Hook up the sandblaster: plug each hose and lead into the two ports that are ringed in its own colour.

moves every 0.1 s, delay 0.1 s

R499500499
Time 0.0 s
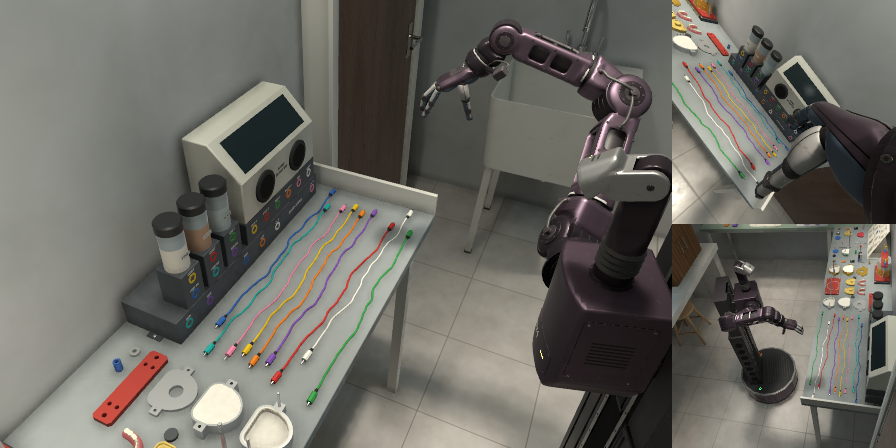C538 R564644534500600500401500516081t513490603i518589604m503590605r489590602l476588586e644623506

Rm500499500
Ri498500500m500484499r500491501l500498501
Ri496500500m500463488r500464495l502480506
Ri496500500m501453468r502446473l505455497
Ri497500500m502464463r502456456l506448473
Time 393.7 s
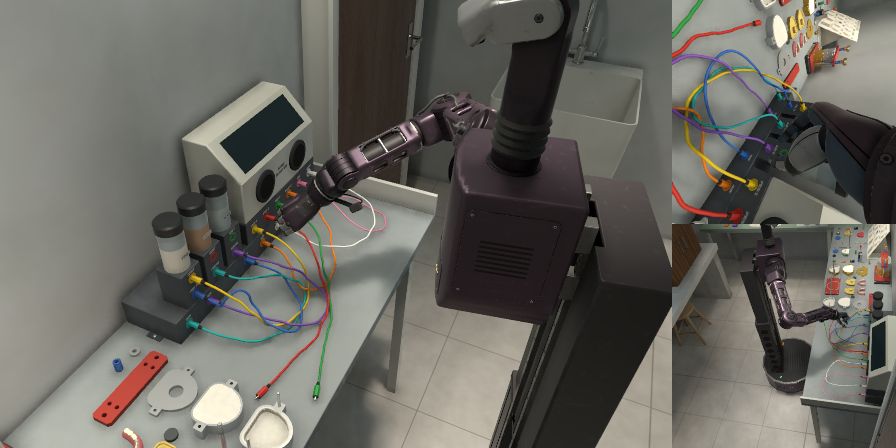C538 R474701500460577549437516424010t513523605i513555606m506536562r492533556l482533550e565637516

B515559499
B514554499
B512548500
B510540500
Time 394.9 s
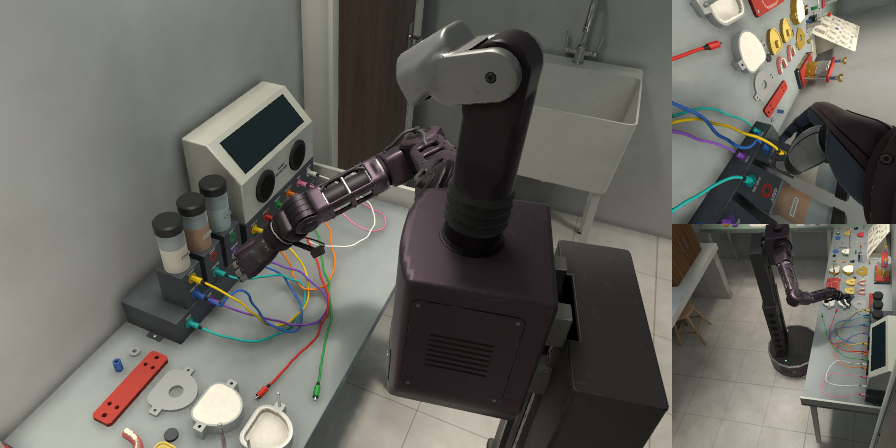C538 R455701466460577549437516424010t513523605i513555606m506536562r492533556l482533550e545637478

hold
hold
hold
hold
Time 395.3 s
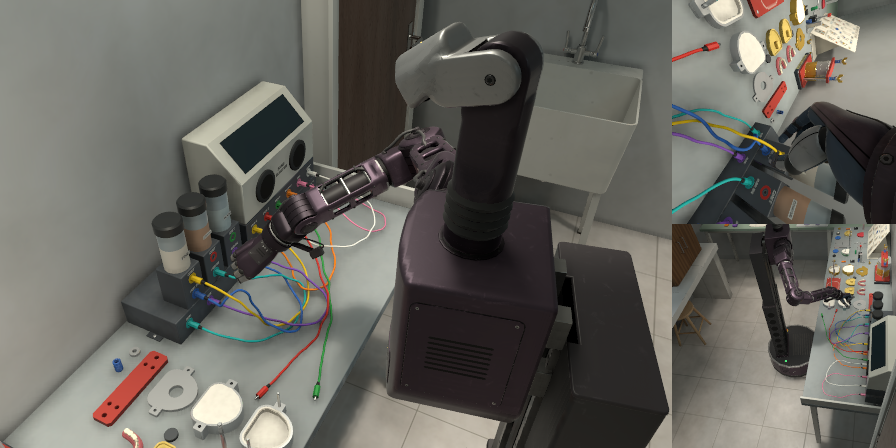C538 R455701465460577549437516424010t513523605i513555606m506536562r492533556l482533550e545637478

R500500498500501500500
R501502497498502500500
R502504496496504499500
R504506495494507499500
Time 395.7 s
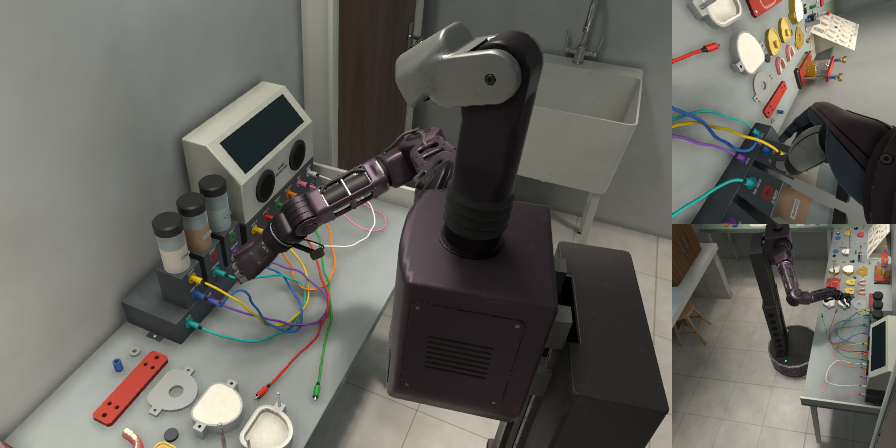C538 R456702465461578549436515425010t513523605i513555606m506536562r492533556l482533550e545637478

R505509494493510499500e501503499
R506511493491512499500e500503499
R507512492489514499500e501505498
R508514490487516499500e502505498
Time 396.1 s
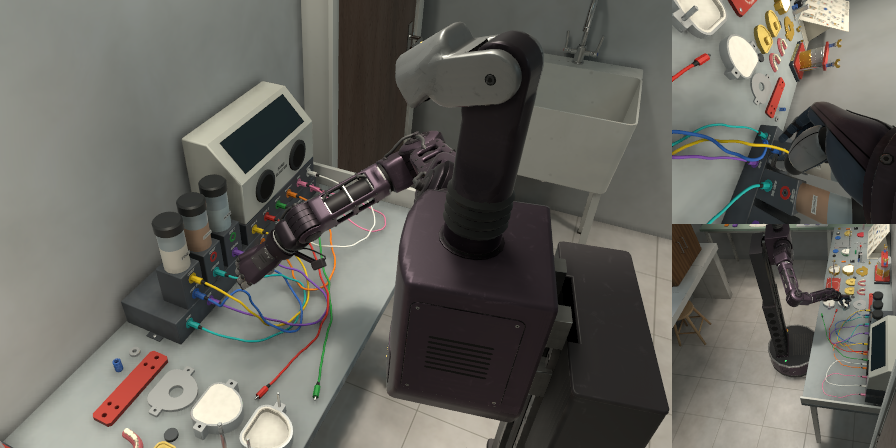C538 R458706463470585544425507435010t513523605i513555606m506536562r492533556l482533550e545639477

R509514488486518499500e502507497
R509515487484519500500e503507497
R509516486482521500500e504509496
R509515485481522500500e504509496
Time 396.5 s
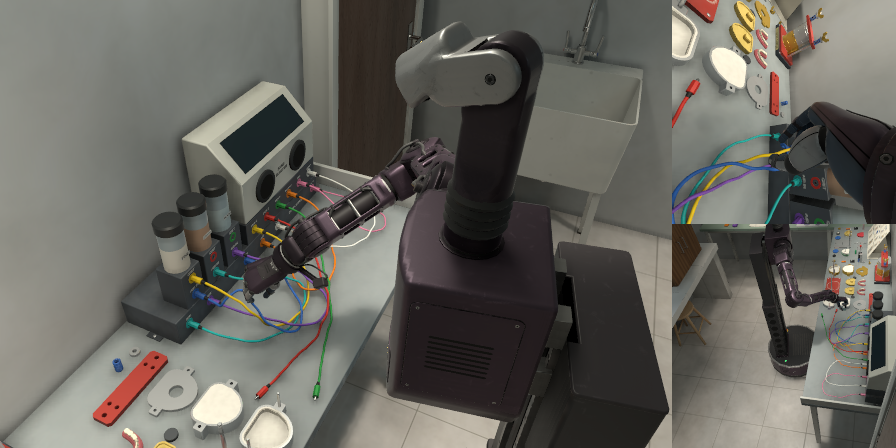C538 R462713457481593530410495457010t513523605i513555606m506536562r492533556l482533550e546642476

R509514484481522501500e504508496
R509514482480522501500e505508496
R509512482479522502500e505508496
R508511482479522502500e506508496
